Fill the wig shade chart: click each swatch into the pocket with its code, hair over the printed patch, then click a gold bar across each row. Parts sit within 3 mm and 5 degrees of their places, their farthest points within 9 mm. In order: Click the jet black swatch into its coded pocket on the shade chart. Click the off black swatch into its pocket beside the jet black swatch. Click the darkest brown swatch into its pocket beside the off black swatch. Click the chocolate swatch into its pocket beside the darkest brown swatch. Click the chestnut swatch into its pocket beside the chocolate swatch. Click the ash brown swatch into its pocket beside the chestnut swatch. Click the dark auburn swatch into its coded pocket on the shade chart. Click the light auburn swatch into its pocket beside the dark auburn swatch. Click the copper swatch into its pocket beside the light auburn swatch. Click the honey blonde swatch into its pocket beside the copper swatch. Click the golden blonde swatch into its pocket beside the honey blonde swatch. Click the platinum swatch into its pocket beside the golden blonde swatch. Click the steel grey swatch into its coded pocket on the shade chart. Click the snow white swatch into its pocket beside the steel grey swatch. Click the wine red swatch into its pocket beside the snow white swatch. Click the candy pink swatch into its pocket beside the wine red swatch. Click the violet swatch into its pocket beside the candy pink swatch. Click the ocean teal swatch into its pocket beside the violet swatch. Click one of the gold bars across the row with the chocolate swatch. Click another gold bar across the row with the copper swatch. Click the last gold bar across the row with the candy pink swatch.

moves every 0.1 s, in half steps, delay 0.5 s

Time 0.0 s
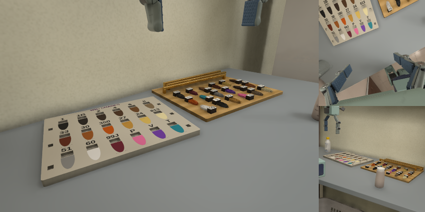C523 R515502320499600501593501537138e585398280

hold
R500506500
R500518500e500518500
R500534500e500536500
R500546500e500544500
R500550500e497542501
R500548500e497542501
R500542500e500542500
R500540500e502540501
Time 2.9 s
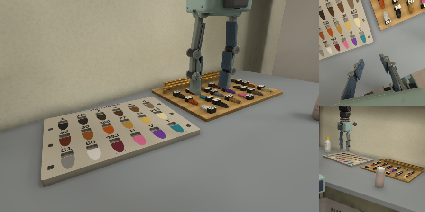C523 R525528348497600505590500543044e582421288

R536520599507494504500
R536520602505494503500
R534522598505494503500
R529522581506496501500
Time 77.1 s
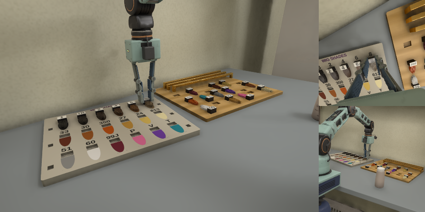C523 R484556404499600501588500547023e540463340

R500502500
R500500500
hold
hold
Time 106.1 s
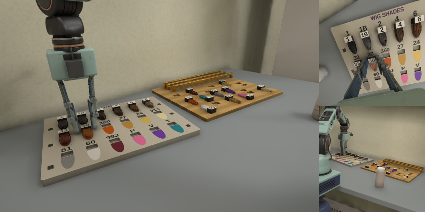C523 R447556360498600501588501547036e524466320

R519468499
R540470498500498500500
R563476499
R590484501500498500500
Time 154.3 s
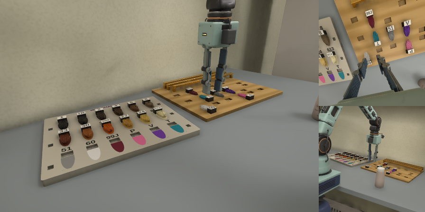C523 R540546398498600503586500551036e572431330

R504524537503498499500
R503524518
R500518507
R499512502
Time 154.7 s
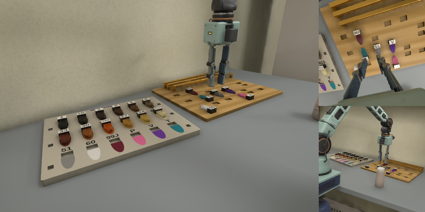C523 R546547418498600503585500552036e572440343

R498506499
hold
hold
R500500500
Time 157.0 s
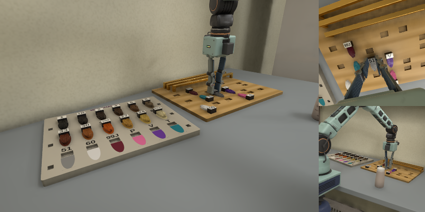C523 R547558425498600504585500553024e571446349

R499468497
R495460493
R484460479
R474468462
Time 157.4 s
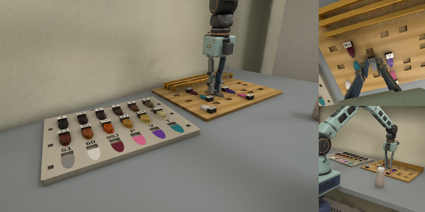C523 R547557425498600504585500553023e571446348

R459478442498502499500
R444488424
R436494415498502499500
R433498411
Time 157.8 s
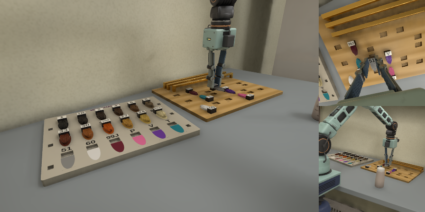C523 R546549423498600504585500553023e572442345

R432500413498502499500
R430500416
R428500417497502501500
R428500420
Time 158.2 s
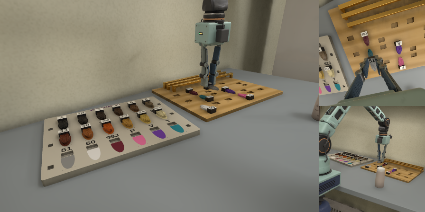C523 R533546405498600504586499552023e568436335

R426500420
R422500423498502499500
R420500426
R418500430
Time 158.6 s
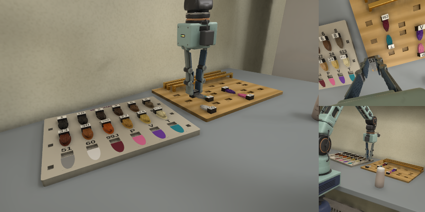C523 R519546389499600503586500551023e564432325

R416500433499502502500
R415500435
R412502436497502501500
R410500439
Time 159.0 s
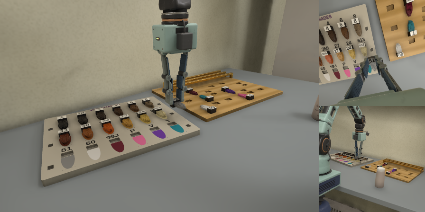C523 R502546372499600502587500550023e558432319

R408500440
R407500442500502500500
R405502445
R402506446499502502500
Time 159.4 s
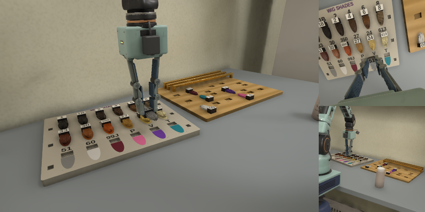C523 R484546358499600501587500548023e549435315

R412512452
R431518460
R451522472
R471524486499502502500
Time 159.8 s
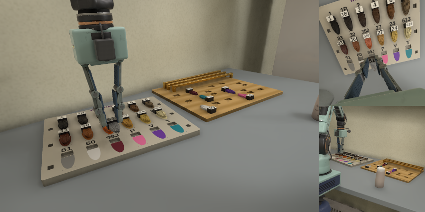C523 R463546345500600501588500547023e537444311

R485522494
R496518500
R500512500
hold
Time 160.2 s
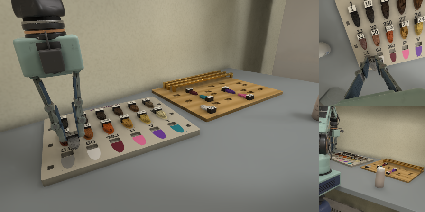C523 R447550336500600500588500547023e527454309

R500502500
hold
hold
hold
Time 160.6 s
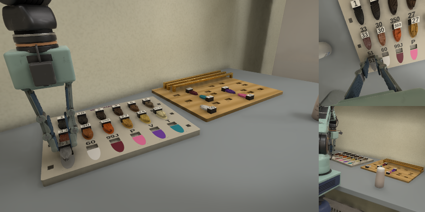C523 R446554335499600500589501546023e526457309

hold
hold
R500502500
R502506501
R503514499
R501518498
R500514500
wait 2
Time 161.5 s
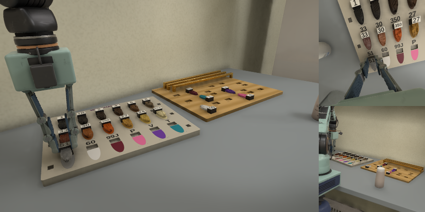C523 R446554335499600500589501546023e525457309

R502524501
R503538499
R503546499501500498500
R503548499
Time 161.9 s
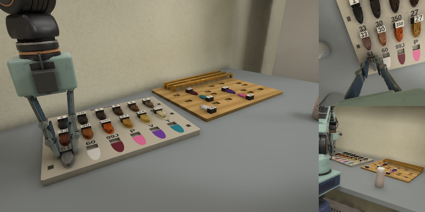C523 R446556335499600500589501546023e525458309

R503538499
R502524501
R502512501
R500502500
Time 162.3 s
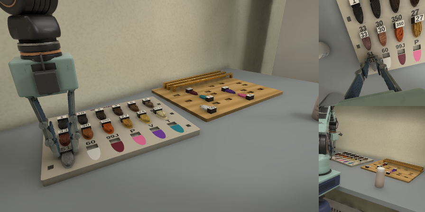C523 R446556335498600501589502546023e525458309

R500500500
hold
hold
R500498500
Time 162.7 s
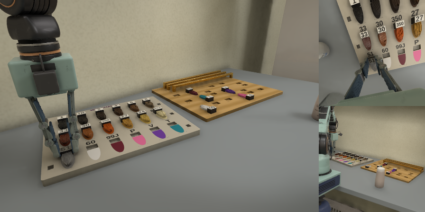C523 R446556335498600501589501546023e525457309

R500498500499500497500
hold
hold
R500496500501500498513
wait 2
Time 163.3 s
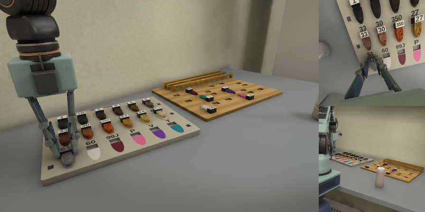C523 R446556335498600501589501546023e525457309

R502504501498500499500
R502496501
R500484500
R503472499500502500500
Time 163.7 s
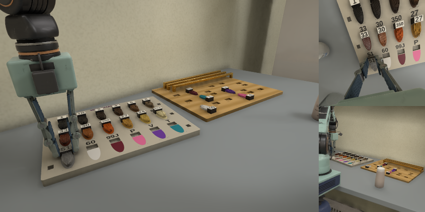C523 R446556335499600501589501546035e525457309

R509468505500508500500
R521468512500520500500
R536472521500536500500
R556480532501554498500
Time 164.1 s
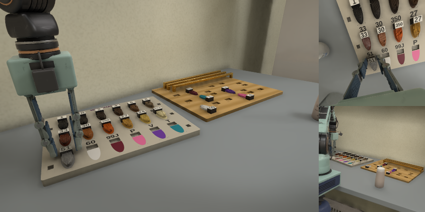C523 R446554335499600500589501546036e525457309

R573488542501572498500
R584494546501582498500
R589496549501586498500
R587498550501586498500
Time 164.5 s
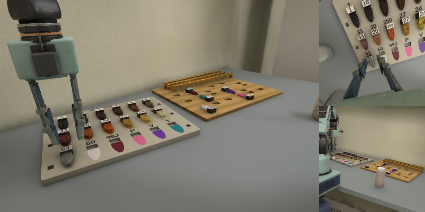C523 R450548338499600500595501532036e529451308

R587500550501586498500
R588500548501586498500
R588500548501586498500
R585500549501584498500
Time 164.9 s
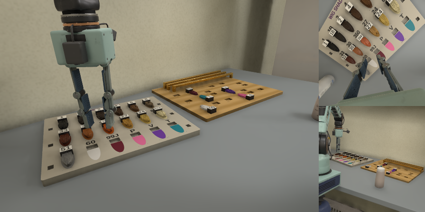C523 R468546347500600501597501474036e538442307

R587500550501584498500
R588500548501586498500
R588500548501586498500
R586500547499584497500
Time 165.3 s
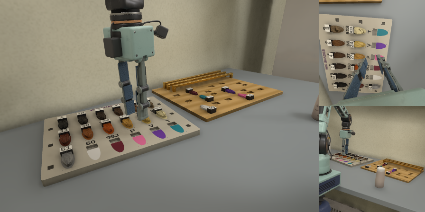C523 R487546358500600501561501421036e545436306

R587500550499586497500
R588500551499586497500
R585502549501584498500e496506511
R577510542501576498500e492510514
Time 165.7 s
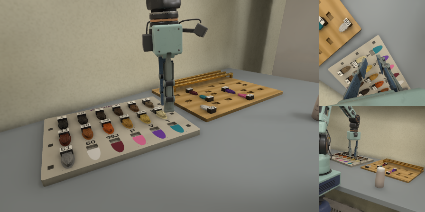C523 R506546369501600500501500400036e550433307

R561518535501560498500
R547524527499544497500
R526526515501526498500
R512522507501512498500
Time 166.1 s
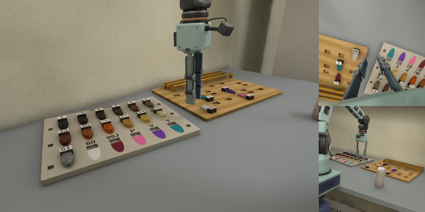C523 R525546380501600498440499420036e551433310

R503516502
R500512500
hold
R500502500
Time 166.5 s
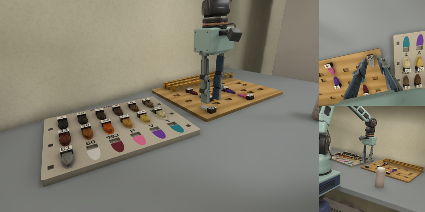C523 R535551385501600498416499446036e549435314

hold
hold
hold
hold
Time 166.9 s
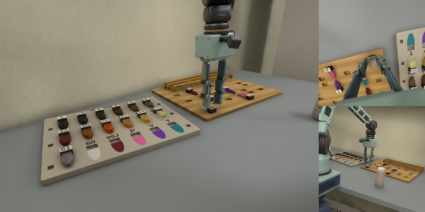C523 R536554385501600498415500447036e548436315

hold
R498506499
R498512499
R499516497
R500514500
R500512500
R500508500500500500464
hold
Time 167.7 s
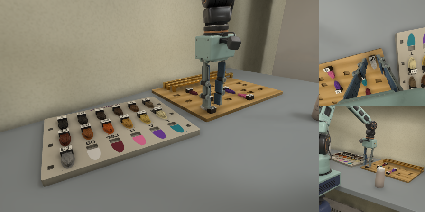C523 R536556385501600498415500447036e547437315

hold
hold
hold
hold
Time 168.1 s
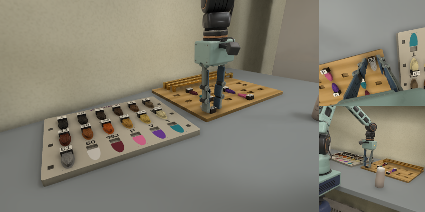C523 R536558385501600498415500447035e546438316

R500498500
R500488500
R500476500
R497464498500496500500
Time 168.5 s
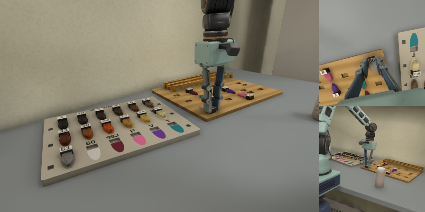C523 R536558385501600498415500447023e546438316

R489458496500488500500
R474464485500472500500
R460472477500456500500
R444484468500436500500
